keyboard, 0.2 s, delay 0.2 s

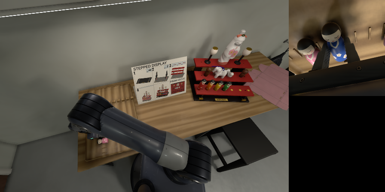R -286 798 221, 25 97 6, -23 0 97, 32. Base. Head 6 57. Camera 825, 0 84 54, 100 0 0

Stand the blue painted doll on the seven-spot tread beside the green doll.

> d1 r16 x32
